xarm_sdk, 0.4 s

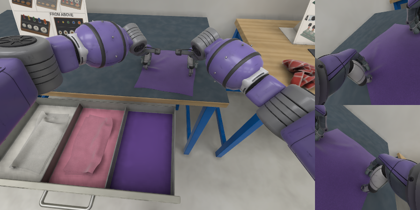R 701 -91 836, 2 -3 -100, 100 -1 2, 34, tips 14 18 125, 21 67 125, 4 67 125, -12 66 122. L 708 113 833, 2 3 -100, -100 8 -2, 17, tips 16 -33 122, 21 -63 123, 4 -67 124, -13 -67 122. Base. Head 6 54. Camera 165 7 1278, 58 6 -81, 10 -99 0
right.set_servo_cartesian([701.3, -91.0, 835.9, 178.9, 1.6, 89.5])
right.set_gripper_position(298)
right.move_thumb(14.3, 18.5, 124.6)
right.move_index(20.7, 67.2, 125.2)
right.move_middle(3.6, 67.2, 125.2)
right.move_ring(-12.1, 66.5, 122.0)
left.set_servo_cartesian([708.3, 113.2, 833.2, -178.8, 1.9, -94.3])
left.set_gripper_position(146)
left.move_thumb(15.9, -33.4, 121.6)
left.move_index(20.6, -62.8, 123.0)
left.move_middle(3.8, -67.1, 123.7)
left.move_ring(-12.7, -67.3, 121.6)
base.move(0.0, 0.0, 0.0)
head.move(5.8, 54.4)

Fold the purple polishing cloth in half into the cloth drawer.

right.set_servo_cartesian([702.5, -92.0, 831.9, 178.6, 1.7, 89.5])
right.set_gripper_position(0)
right.move_thumb(18.4, 54.9, 113.9)
right.move_index(20.7, 50.3, 120.0)
right.move_middle(3.9, 60.5, 122.3)
right.move_ring(-12.1, 63.3, 122.0)
left.set_servo_cartesian([709.7, 113.6, 831.2, -178.6, 1.9, -94.3])
left.set_gripper_position(1)
left.move_thumb(16.8, -48.9, 117.0)
left.move_index(20.9, -52.1, 121.1)
left.move_middle(3.8, -59.1, 122.5)
left.move_ring(-12.7, -60.7, 121.6)
base.move(0.1, 0.1, 0.0)
